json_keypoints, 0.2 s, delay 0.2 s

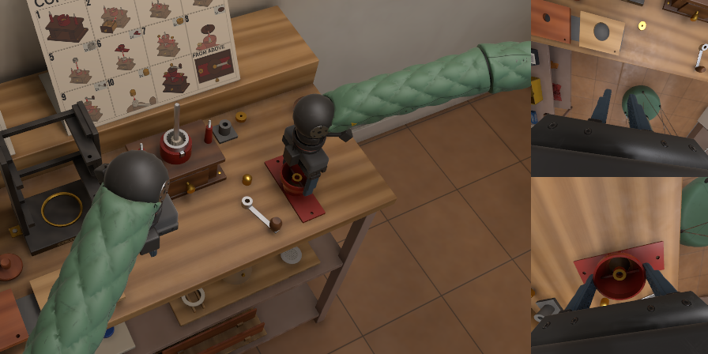R 714 98 832, 0 0 -100, -99 -13 0, 80. L 508 507 1062, 0 1 -100, 12 -99 0, 30. Camera -17 624 2065, 49 -30 -82, -36 -93 12
{"right": {"points": [713.6, 97.7, 951.8, 763.2, 104.4, 831.8, 664.3, 90.9, 831.7]}, "left": {"points": [507.8, 506.8, 1182.3, 511.3, 482.8, 1062.2, 505.1, 532.1, 1062.4]}}

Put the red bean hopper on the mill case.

{"right": {"points": [715.7, 101.9, 973.5, 760.2, 106.6, 853.5, 671.2, 96.8, 853.5]}, "left": {"points": [507.9, 506.7, 1182.3, 511.4, 482.7, 1062.2, 505.2, 532.0, 1062.4]}}
